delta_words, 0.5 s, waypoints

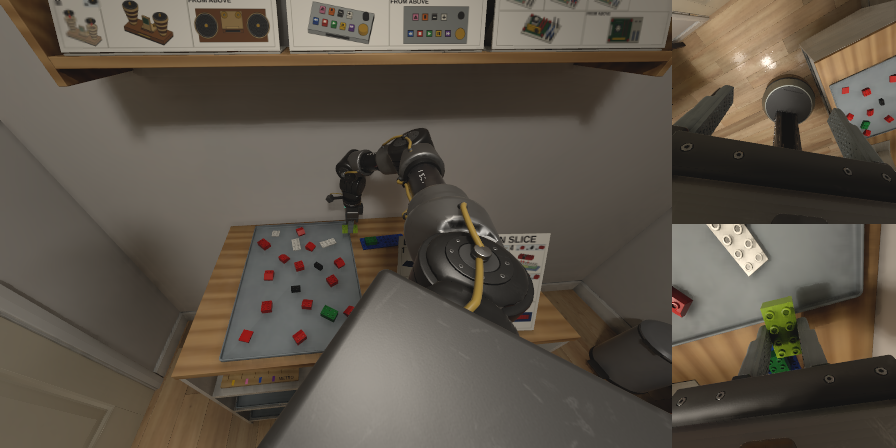R 58 623 688, -1 100 0, -3 0 100, 30. L -543 208 77, 0 100 0, 58 0 81, 110. Base. Head -54 41. Camera 692, 0 66 75, 100 0 0

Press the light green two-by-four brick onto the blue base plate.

R right 124 down 3 near 18 ccw 6 close 30 L left 1 B500500500 E501500
